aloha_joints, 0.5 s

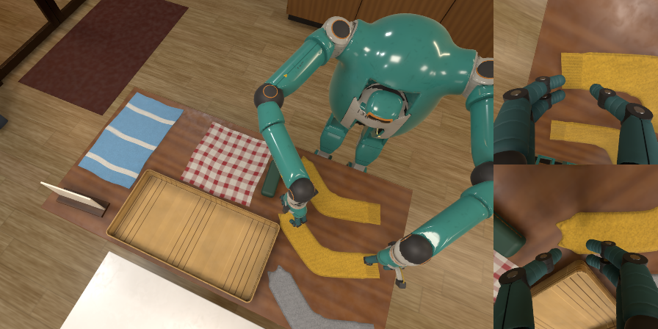R joints 86 43 -77 71 89 -81 -10, 561 -162 880, -1 1 -100, 56 83 0, 33, tips 0 -28 145, 12 22 146, -12 22 146. L joints 89 34 -73 52 -94 85 -34, 609 154 891, 1 2 -100, 34 -94 -1, 33, tips 0 28 145, 12 -22 146, -12 -22 146. Torso joints 478. Base. Camera 896 -189 1878, -41 -17 -90, -39 92 0
[1.548, 0.589, -1.280, 0.901, -1.633, 1.477, -0.599, 0.26, 0.000, 0.028, 0.145, 0.012, -0.022, 0.146, -0.012, -0.022, 0.146, 1.508, 0.754, -1.338, 1.237, 1.556, -1.420, -0.181, 0.26, 0.000, -0.028, 0.145, 0.012, 0.022, 0.146, -0.012, 0.022, 0.146, 0.478, 0.000, 0.000, 0.000]

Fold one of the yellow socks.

[1.516, 0.569, -1.291, 0.879, -1.648, 1.435, -0.608, 0.26, 0.000, 0.026, 0.145, 0.012, -0.024, 0.146, -0.012, -0.024, 0.146, 1.473, 0.733, -1.346, 1.216, 1.529, -1.384, -0.188, 0.25, 0.000, -0.025, 0.145, 0.012, 0.024, 0.146, -0.012, 0.024, 0.146, 0.478, 0.000, 0.000, 0.000]
